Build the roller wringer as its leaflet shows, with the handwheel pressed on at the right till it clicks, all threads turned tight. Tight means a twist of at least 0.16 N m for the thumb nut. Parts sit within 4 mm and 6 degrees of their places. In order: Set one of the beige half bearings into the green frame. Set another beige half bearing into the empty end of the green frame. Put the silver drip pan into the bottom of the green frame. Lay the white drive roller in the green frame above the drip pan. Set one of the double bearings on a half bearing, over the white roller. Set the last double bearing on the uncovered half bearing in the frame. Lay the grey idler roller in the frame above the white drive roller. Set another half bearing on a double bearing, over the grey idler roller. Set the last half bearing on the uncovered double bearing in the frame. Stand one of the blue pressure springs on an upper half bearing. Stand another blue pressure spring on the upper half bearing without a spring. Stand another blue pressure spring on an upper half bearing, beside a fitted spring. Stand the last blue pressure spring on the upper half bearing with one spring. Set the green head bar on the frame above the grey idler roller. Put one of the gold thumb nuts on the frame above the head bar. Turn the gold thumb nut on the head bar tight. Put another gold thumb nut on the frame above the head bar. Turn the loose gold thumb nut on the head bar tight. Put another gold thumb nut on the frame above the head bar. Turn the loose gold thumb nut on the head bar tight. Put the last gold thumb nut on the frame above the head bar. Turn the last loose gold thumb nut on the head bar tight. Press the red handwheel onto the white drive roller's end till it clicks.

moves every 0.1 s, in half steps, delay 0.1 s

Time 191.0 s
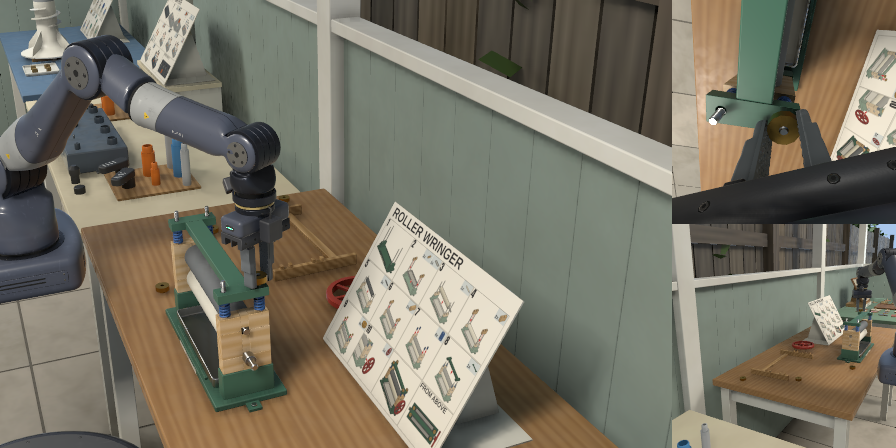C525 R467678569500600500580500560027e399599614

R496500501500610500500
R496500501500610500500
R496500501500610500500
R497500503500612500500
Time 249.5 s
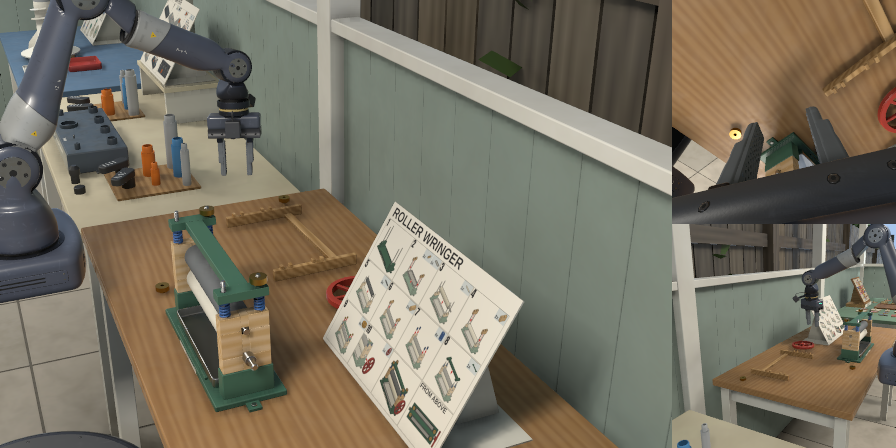C525 R447680700502599489599500515045e382579676

R520532602495422498500
R520534602497420497500
R520536602499420496500
R520536600498424494500
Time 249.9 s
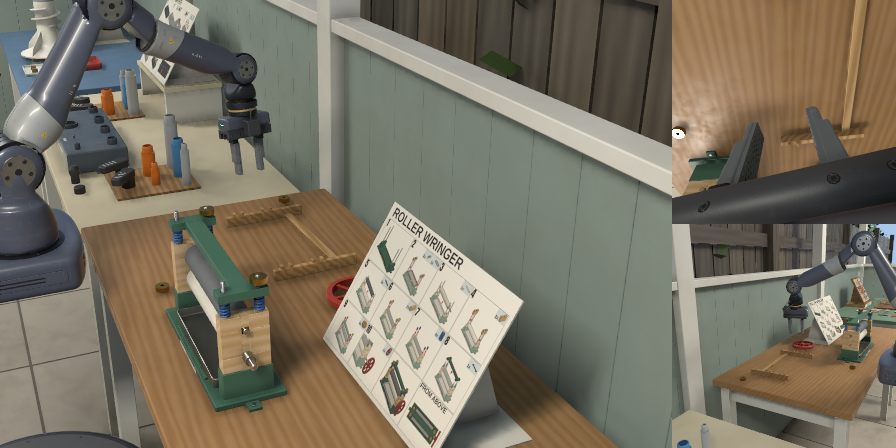C525 R452687723510599488573501569045e388588688

R520538602498422494500
R520540600500422494500
R520542600500420494500
R518542602502420493500
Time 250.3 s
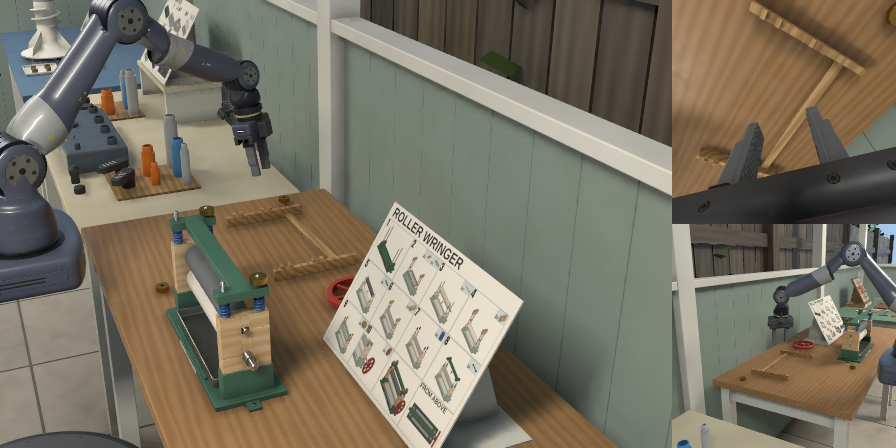C525 R456696746519598495520500598045e391599701

R518540600502422495500
R518540600502422495500
R518540600504424494500
R516538590504430494500
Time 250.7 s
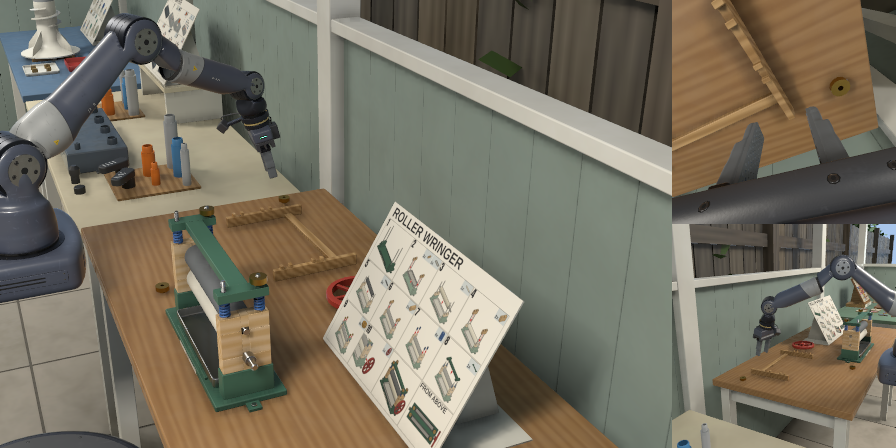C525 R460705769522597508462501592045e395613710

R513532577505438496500
R508520555505456496500
R507512534504472499500
R504504516502486499500
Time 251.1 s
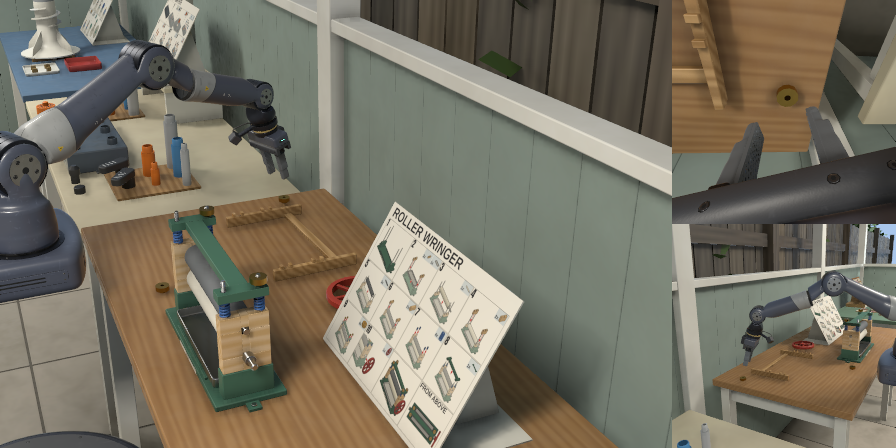C525 R463712784519596519428500569045e398626716

R501500502
hold
hold
hold
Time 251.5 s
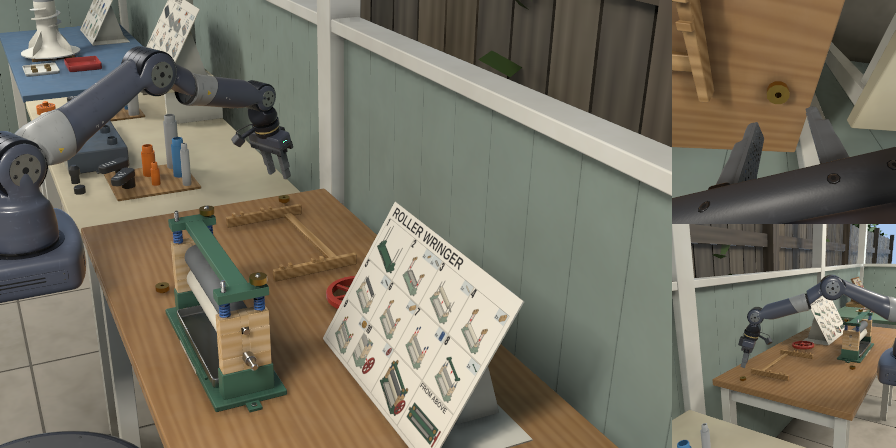C525 R463712785518596520425500567045e398627716

hold
R500496496
hold
R500496496
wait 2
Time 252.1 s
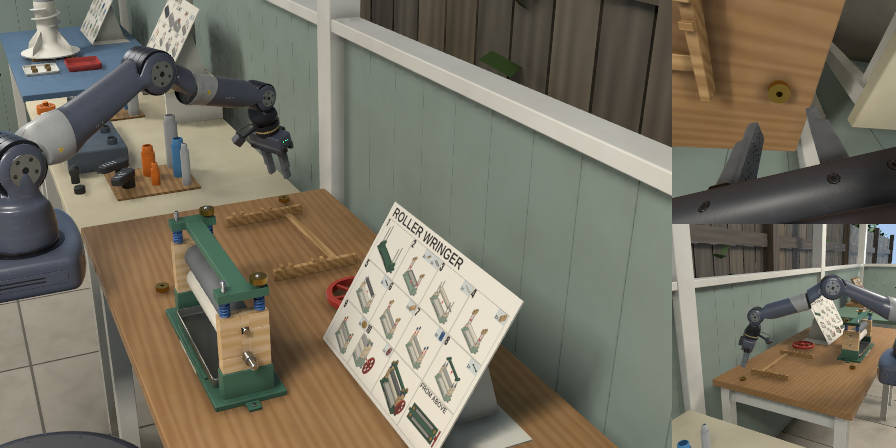C525 R463712785518596520425500567045e398626715

hold
R502510499
R504526500
R506544500
R507556502
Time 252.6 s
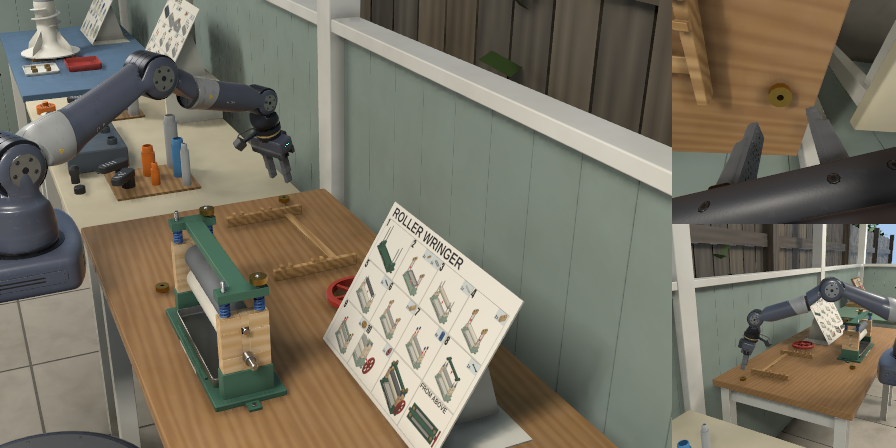C525 R464718786518596520425500567045e400631716

R505558502
R504550500
R502538499
R500526500
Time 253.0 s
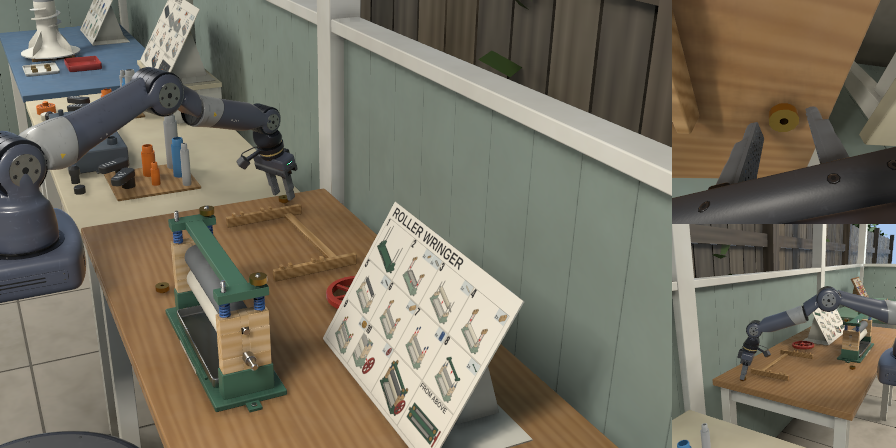C525 R465729786518596520425500567045e401640718

R500512500
hold
hold
R499498496500500500460
R499498498500500500460
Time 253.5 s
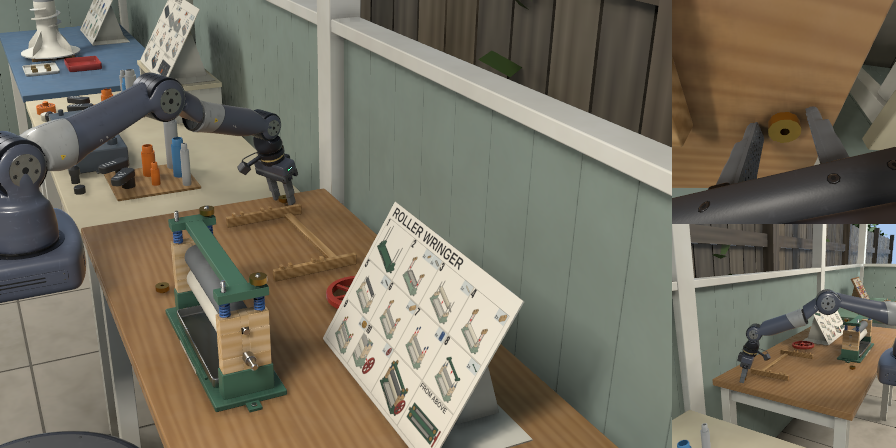C525 R466731786518596520425500567045e402642718

R499498498502500499460
R499498498502500499465
hold
hold
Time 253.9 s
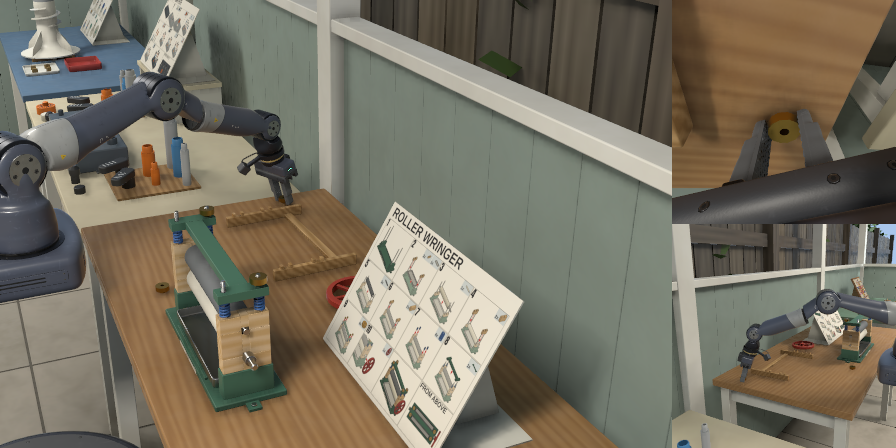C525 R466731786519596521425500567028e402641718

R499494498
R497482497
R494464496500496500500
R479440491500484500500
R459426484500470500500
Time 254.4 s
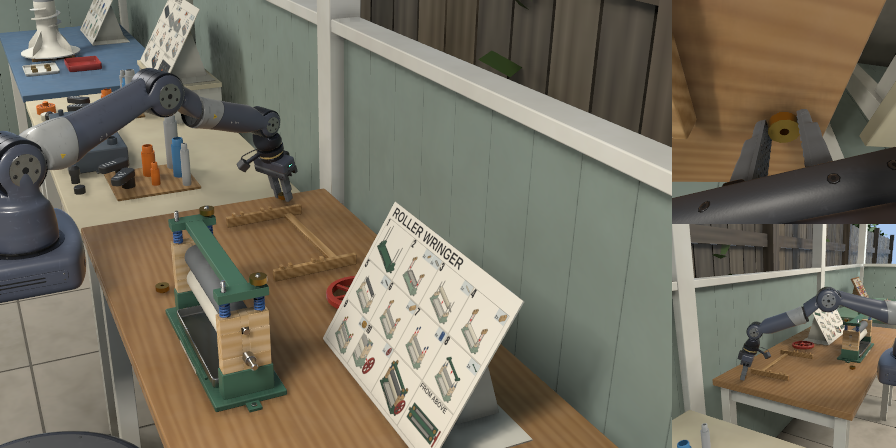C525 R465726786518596521424500564028e400634717

R432426475500448500500
R411434464498430501500
R402438459499424503500
R400440457499424503500
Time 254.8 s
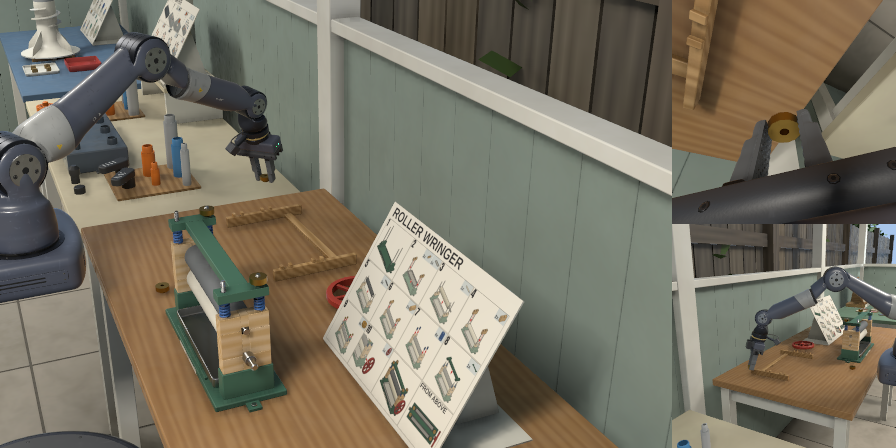C525 R449711780508596527404501527028e393610710

R397440456498422501500
R398440458498422501500
R398440458499422503500
R399440456499422503500
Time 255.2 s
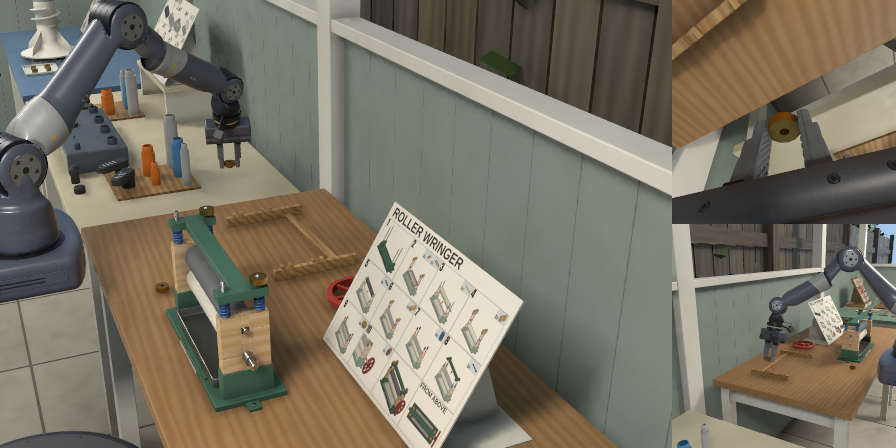C525 R427698771492596526405501469028e384594703

R398440454501420502500
R399440456501420502500
R401440455498422501500
R400438453498420501500
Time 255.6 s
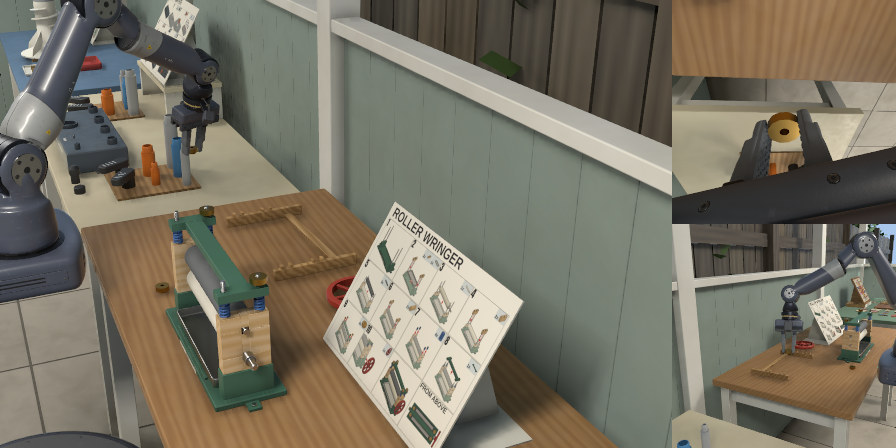C525 R404686762478596517439501421028e372583695

R402440452499422503500
R405440453499422503500
R412444457498428501500
R425452463498440501500
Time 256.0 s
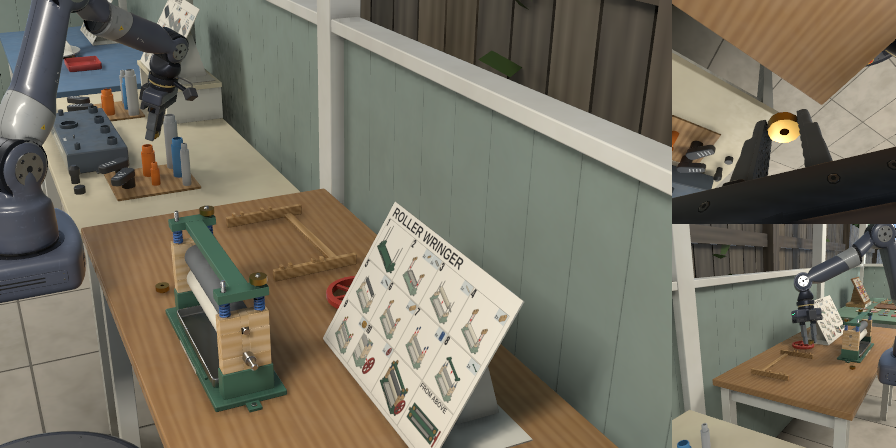C525 R383673752473596502493500400028e360575687

R447466474498456501500
R467478483498470501500
R483488489
R496496495501496502500
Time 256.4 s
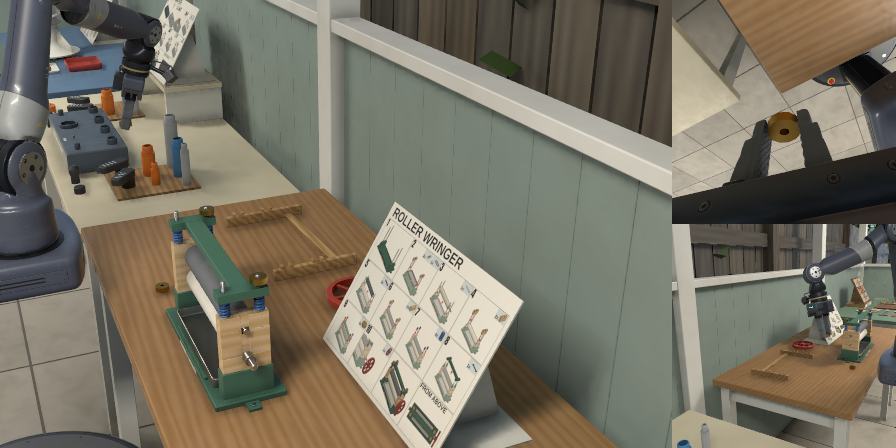C525 R373667747473596493522499402028e355572684

hold
hold
R499498498
hold
hold
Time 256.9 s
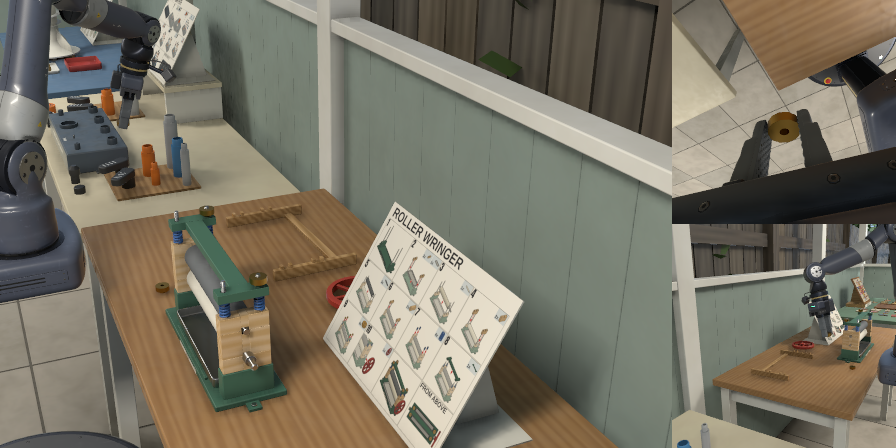C525 R373667747473596493523500403028e356572684

R499500498
hold
R499498498
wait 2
B500498500
B500492500
B500484500
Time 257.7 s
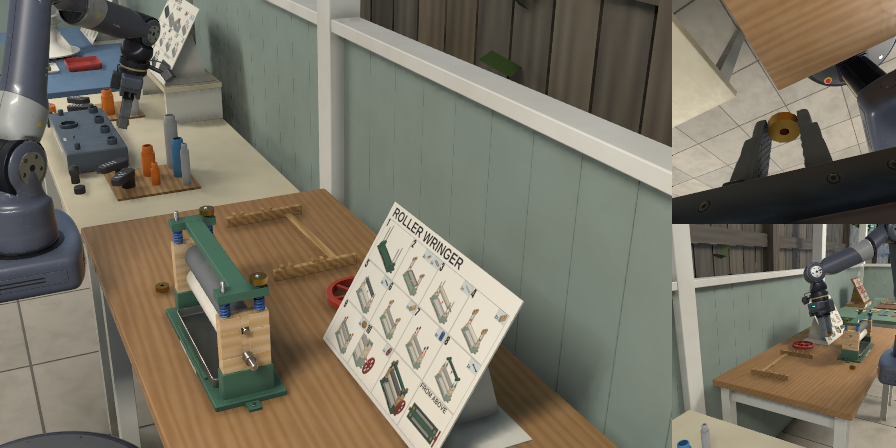C525 R373667747473596493523500403028e356572683

B500475500
B500467500
B500459500
B501453500
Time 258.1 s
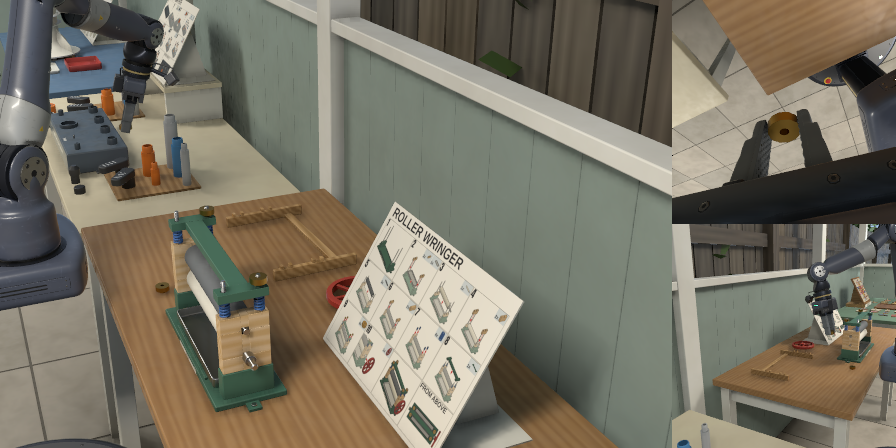C525 R378667735473596493523500403028e361572670

B501447500
B500442500
B500438500
B500434500
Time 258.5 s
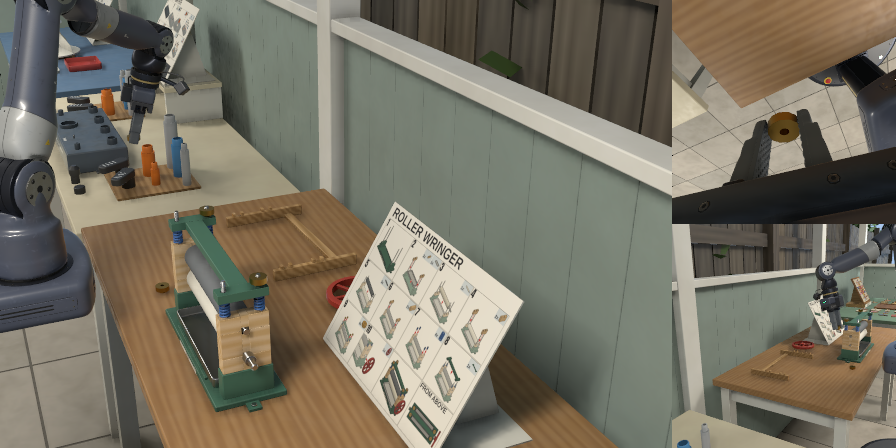C525 R388667713473596493523500403028e372572646

B500432500
B500431500
B501430499
B501432499
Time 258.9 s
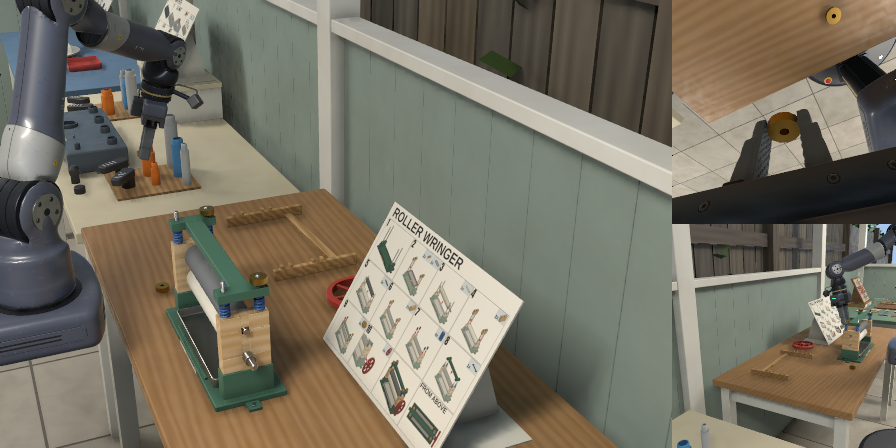C525 R399667685473596493523500403028e384572618

B500434500
B500438500
B501442500
B501448500
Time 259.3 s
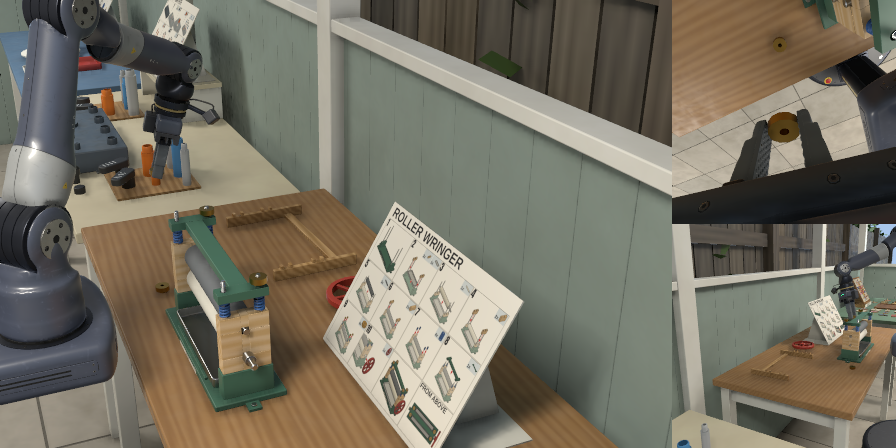C525 R411666658473596494523500403028e395572593

B500452500
B500460500
B500467500
B500475500
